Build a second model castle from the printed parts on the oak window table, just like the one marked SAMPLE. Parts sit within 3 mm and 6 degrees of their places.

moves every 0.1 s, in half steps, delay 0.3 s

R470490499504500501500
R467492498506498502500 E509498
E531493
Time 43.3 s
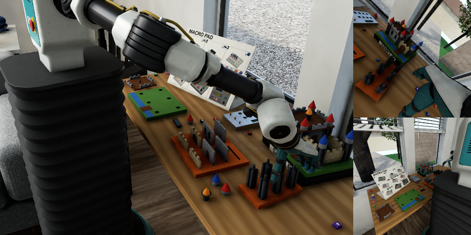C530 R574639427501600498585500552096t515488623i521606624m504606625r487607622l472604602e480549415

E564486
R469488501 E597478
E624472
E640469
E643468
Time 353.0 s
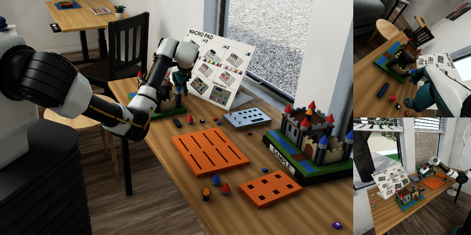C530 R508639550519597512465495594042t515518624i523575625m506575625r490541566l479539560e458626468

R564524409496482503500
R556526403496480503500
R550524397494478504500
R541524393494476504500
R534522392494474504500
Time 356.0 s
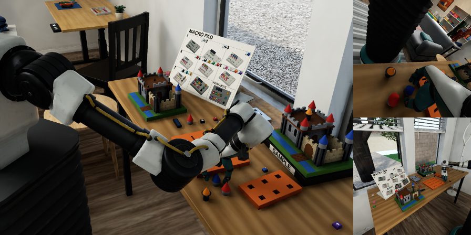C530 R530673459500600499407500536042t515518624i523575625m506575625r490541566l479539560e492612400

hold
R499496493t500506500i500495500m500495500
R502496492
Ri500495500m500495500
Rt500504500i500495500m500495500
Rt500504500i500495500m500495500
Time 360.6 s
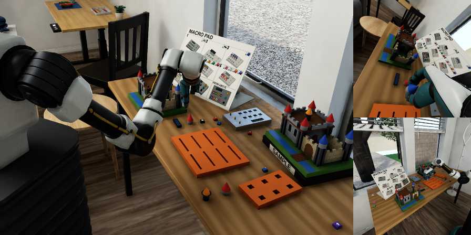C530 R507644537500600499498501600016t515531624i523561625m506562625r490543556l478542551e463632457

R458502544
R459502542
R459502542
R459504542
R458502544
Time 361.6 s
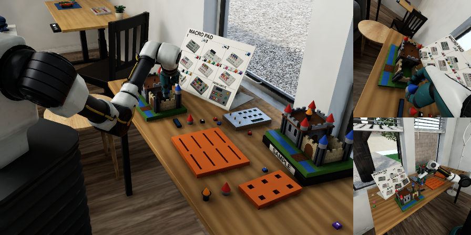C530 R488645559500600499498501600016t515531624i523561625m506562625r490543556l478542551e444627475

R466504532
R478502518
hold
hold
hold
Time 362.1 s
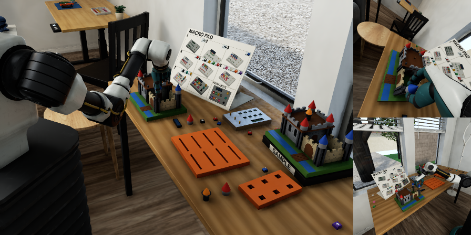C530 R480646569500600499498501600016t515531624i523561625m506562625r490543556l478542551e438622482

hold
R493502501503498499500
R488506501506498496500
R487508498509498496500
R489510499507500495500
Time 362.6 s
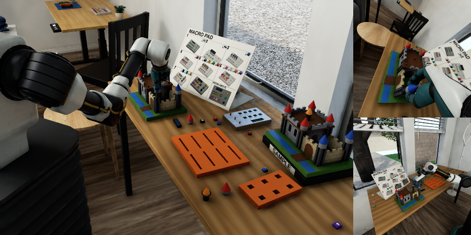C530 R480646570500600499498501600016t515531624i523561625m506562625r490543556l478542551e437622482

R492510498504500497500
R494512499
R494512499
R494512499
R494512499
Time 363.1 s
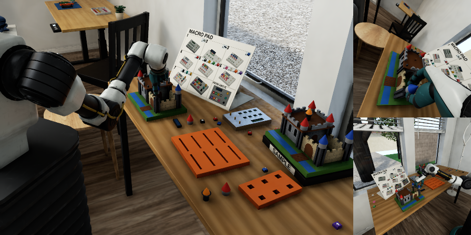C530 R478648570502600505498495600016t515531624i523561625m506562625r490543556l478542551e435625480

R495512497t500511497m500493497
R496512498
R496512498
R496512500
R494512499
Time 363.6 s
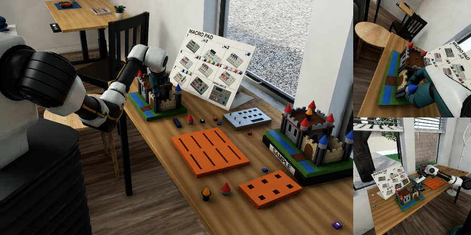C530 R478651570502600505497496600016t515531624i523561625m506562625r490543556l478542551e435625479

R494508499
hold
hold
Rt500505499i500497500m500497499
R496504500t501500500i500500501m500499500
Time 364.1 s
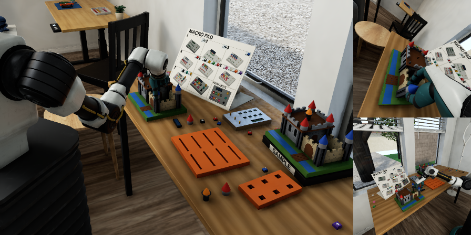C530 R478653570502600505498495600016t515531624i523561625m506562625r490543556l478542551e435626479

Rt500498500i500502500m500502500
Rt500496500i500504499m500504500
Rt500491500i500511499m500510500r500499502l500499501
Ri500510500m500509500r500497503l501498505
Rt500495500r500498506l501499504
R495500497t500499500r500499504l501498504
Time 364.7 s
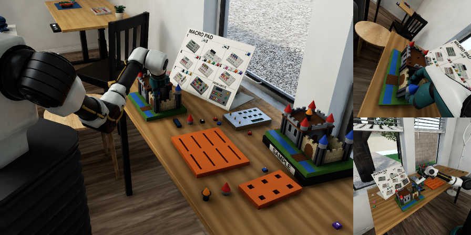C530 R478653570502600504497496600022t515527624i524564625m506565625r490542556l478542551e435626479

R495488497r500500503l500499504
R495466497r500500502l500499504
R496442500r500500502
R497432496r500500502
R511438483r500500502
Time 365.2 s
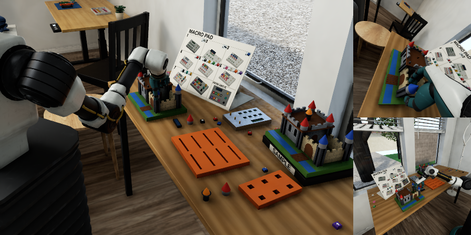C530 R478652570502600505498495600037t515521624i524572625m506573625r490540562l478539557e435626479

R531452464r500500502
R553474444498498499500
R565492430
R571504422500496500500
R567508420500494500500
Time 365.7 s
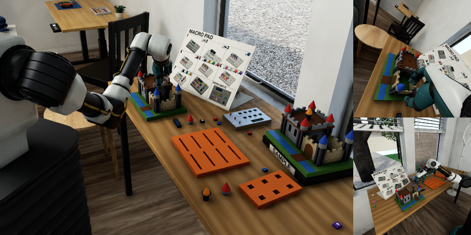C530 R483637565503600505498495600037t515521624i524572625m506573625r490540565l478539559e439623480

R564510418498492499500
R558510415497492501500
R554510411497490501500
R550510406497488501500
R541512402497484501500
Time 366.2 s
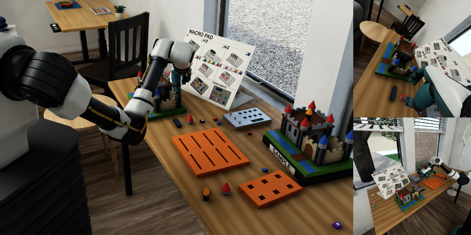C530 R502638545503600504493496600037t515521624i524572625m506573625r490540566l478539559e456629467

R531512399497480501500
R517514395497476501500
R501514395497472501500
R482514399496468503500
R465512409496468503500
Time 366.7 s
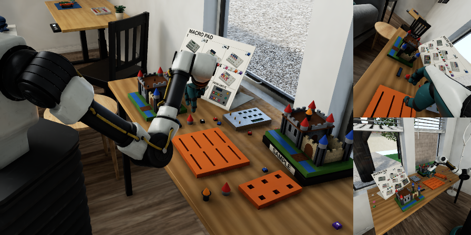C530 R514641520502600503480498598037t515521624i524572625m506573625r490540566l478539559e475630440

R460512424496472503500
R464510444497476501500
R475506465497484501500
R487502487
hold
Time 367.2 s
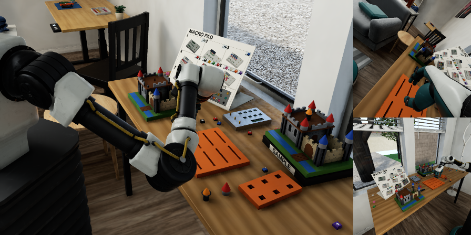C530 R508644497500600500455500589037t515521624i524572625m506573625r490540566l478539559e489619407

hold
hold
B500500499
B499499491
B498496475
B496494459
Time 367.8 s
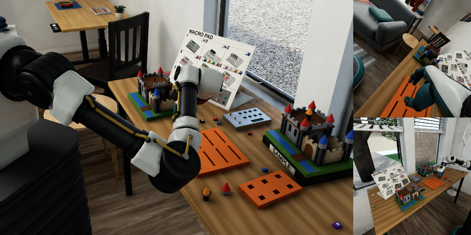C530 R506644494500600500451500587037t515521624i524572625m506573625r490540566l478539559e491614401

B495492445
B494491438
B494491433
B494491436
B494492443
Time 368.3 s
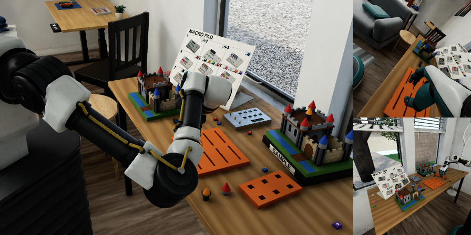C530 R513644478500600499461500592037t515521624i524572625m506573625r490540566l478539559e488614386

B494495456
B495497471
hold
hold
hold
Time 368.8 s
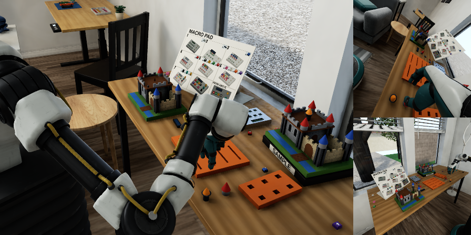C530 R522644444500600500481501598037t515521624i524572625m506573625r490540566l478539559e479614361

hold
hold
R496502498
hold
hold
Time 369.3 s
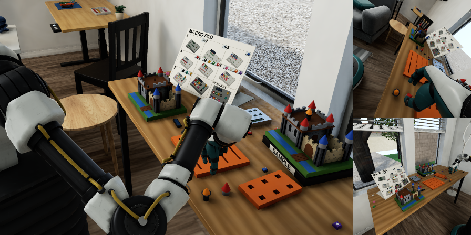C530 R523644440500600499483501599037t515521624i524572625m506573625r490540566l478539559e477615359

R496520500t500498500i500502500m500501500
R496540498
R498558496500502500500
R499564494
R498556496
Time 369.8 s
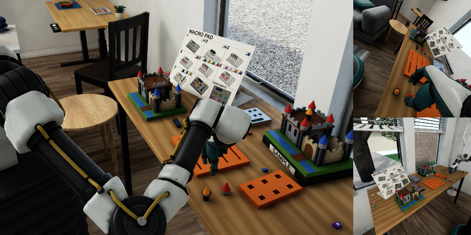C530 R523646440500600499483501599037t515521624i524573625m506573625r490540566l478539559e477615359

R496542498
R496522498
R496508500
hold
hold
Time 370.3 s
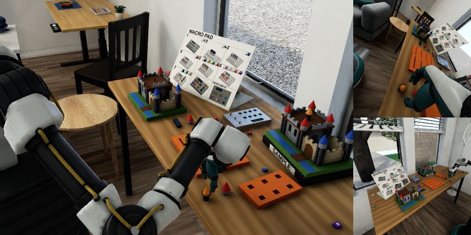C530 R523659439500600500484500599040t515519624i524574625m506574625r490540566l478539559e472622361

hold
hold
hold
R494498497
R495496495
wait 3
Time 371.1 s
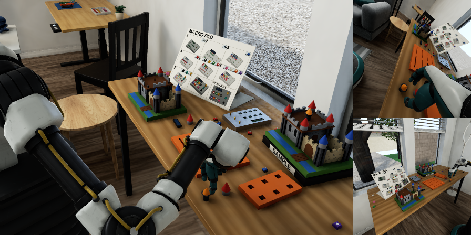C530 R523660439500600499484501599040t515519624i524574625m506574625r490540566l478539559e472623361

R490502517
R484504530502500500500
R485504526
hold
hold
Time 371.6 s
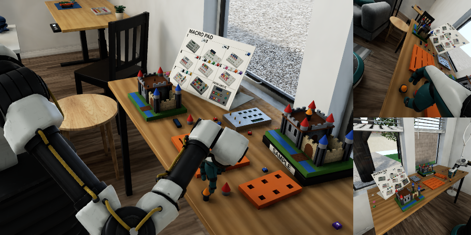C530 R522660440500600500484500599040t515519624i524574625m506574625r490540566l478539559e471623361

hold
hold
hold
R498502500
hold
R496502500
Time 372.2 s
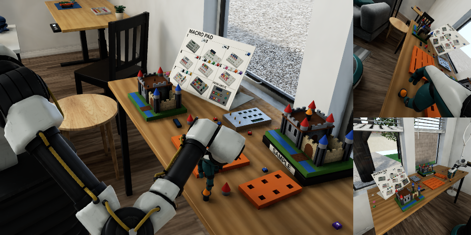C530 R521660442500600500484500599040t515519624i524574625m506574625r490540566l478539559e470626364

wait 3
R498518500498500498500
R498536500
R496548500
R498546500
R498542500
R498534500
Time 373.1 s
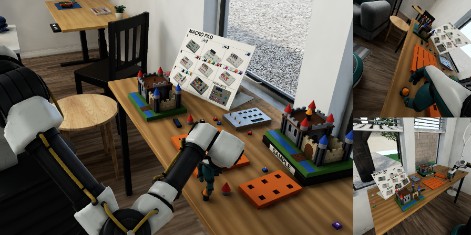C530 R521665442500600500484500599040t515519624i524574625m506574625r490540566l478539559e469628365

R496526502
R496522500
hold
hold
hold
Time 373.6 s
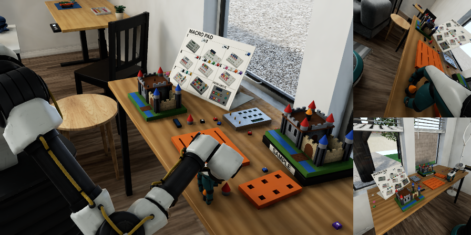C530 R521674442500600500484500599040t515519624i524574625m506574625r490540566l478539559e465633368

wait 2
Rt500505500i500496500m500495500
hold
Rt500505500i500496500m500495500
Rt500504500i500496500m500495500
Rt500504500i500496500m500495500
Rt500504500i500496500m500495500
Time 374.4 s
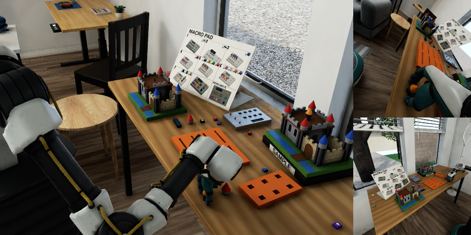C530 R521675442500600500484500599033t515523624i524571625m506571625r490540566l478539559e465633369

Rt500504500i500496500m500495500
Rt500504500i500496500m500495500
Rt500504500i500496500m500495500
Rt500504500i500496500m500495500
Rt500505500i500496500m500495500
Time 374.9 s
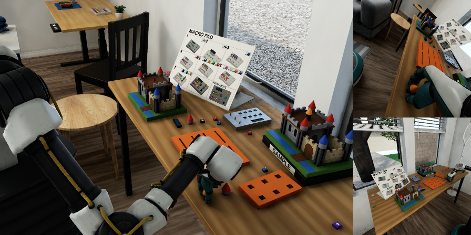C530 R521675442500600500484500599021t515528624i524565625m506563625r490540566l478539559e465633369

Rt500499500i500496501m500500499
Ri500496500m500500499
Ri500494500
hold
Rt500507498i500498499m500498499
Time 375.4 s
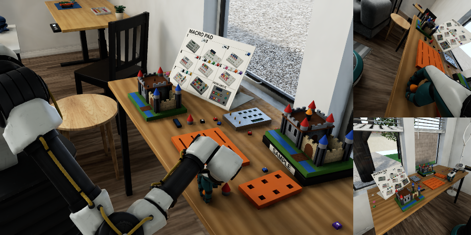C530 R521675442500600500484500599012t515532625i524559626m506559626r490540566l478539559e465633369

Rt501511498i499498499m500497499r500500498l501501498
Rr500500497
R498490500t501508498i499496498l501500497
R498470500t501508498i499495498m500496498r500500497l500500498
R498450502r500500497l500500498
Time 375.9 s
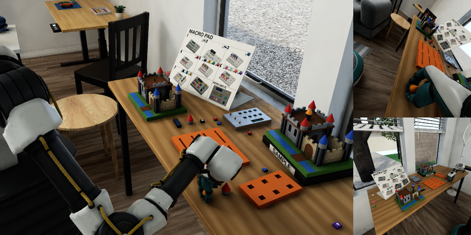C530 R521675442500600500484500599011t515532624i524557626m506558625r490540565l479539559e465633369

R498438502r500500497l500500498
R496440502r500500497l500501498
R496450500
R496468500r499501498l500501498
hold
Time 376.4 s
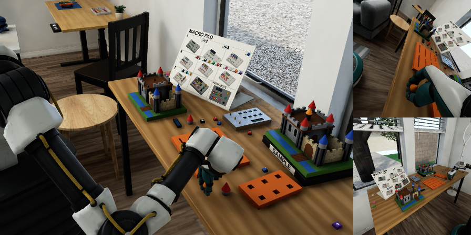C530 R521666442501600500484500599010t515533624i524557626m507558625r491540561l479540555e468629366

hold
Rr500501499l500501499
hold
hold
Rr500502499 B503506505
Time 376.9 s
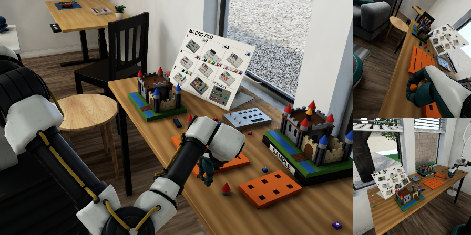C530 R521659442500600500484500599010t515533624i524557626m507558625r490541557l478541552e471626364

B509517515
R495500505 B515528526
R492498511498500500500 B519539535
R490496509 B524548543
B528553549
B530556553
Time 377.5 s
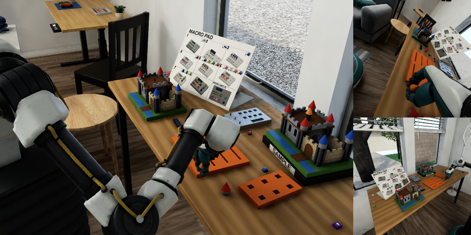C530 R518660458500600500479500598010t515533624i524557626m507558625r490543556l478542552e471626375

B529556553
B528553550
B525547544
B521539537
B516530529
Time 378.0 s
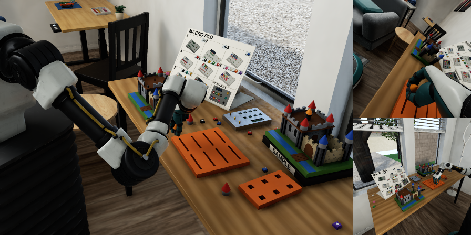C530 R497659514500600499461501592010t515533624i524557626m507558625r490543556l478542552e467626420

Rt502508498m499496498 B510517517
hold
hold
hold
hold
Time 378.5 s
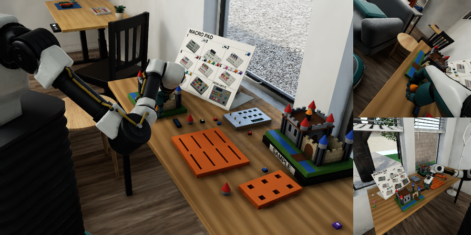C530 R481659543500600499452501587010t516533624i524557626m506558625r490543556l478542552e461625450

hold
hold
R496500500
hold
hold
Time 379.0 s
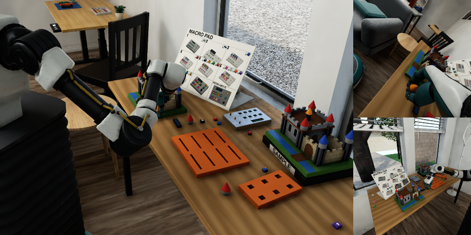C530 R482659542500600500452500588010t516533624i524557626m506558624r490543556l478542552e461626451

hold
R495494497
R494472499
R496446500
R498424499
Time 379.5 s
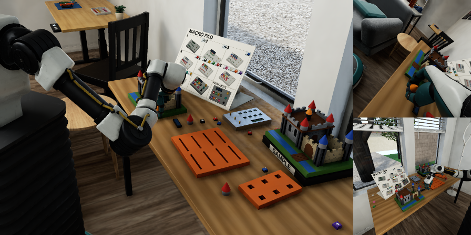C530 R482659542500600500452500588010t516533624i524557626m506558624r490543556l478542552e461625451

R498414499
R496412504500504500500
R494424513502512501500
R494452526502522501500
R492480538501532503500
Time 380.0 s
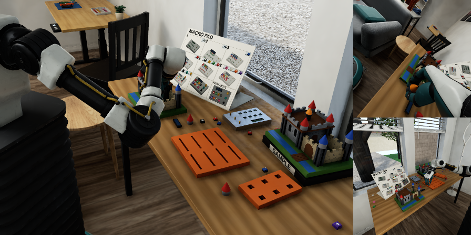C530 R482642542500600500452500588010t516533624i524557626m506558624r490543556l478542552e467617450

R490500555501538503500
R488504572502538501500
R485504593502536501500t500510497i499494498
R482504607500532500500t500511497i498493498m500496499l500500499
R479506613500528500500
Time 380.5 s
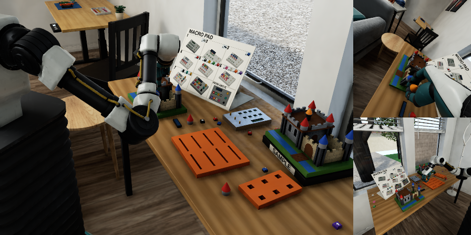C530 R481634552499600502475498597010t516533624i524557626m506558624r490543556l478542552e465622460

R480506611500524500500t501511497m500495498
R481504609501522498500t502511497
R482504612501520498500
R482506612499520497500
R483508610499518497500
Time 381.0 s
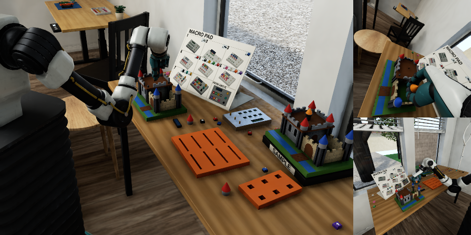C530 R478634579496600503502497600009t515533624i523557626m506558625r490543556l478542551e442634499

R485524593502514496500
R488542572502510496500
R493552537501506498500
R496550513
R498534499
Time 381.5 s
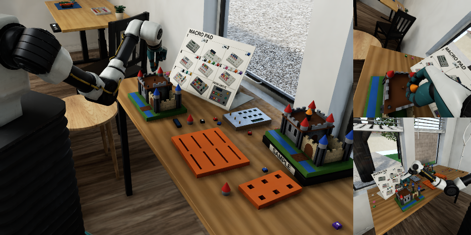C530 R474637605497600504517497599009t515533624i523557626m506558625r490543556l478542551e427625522

R497516496t501507498i499495498m500497499
hold
R494502499501500498500
hold
hold
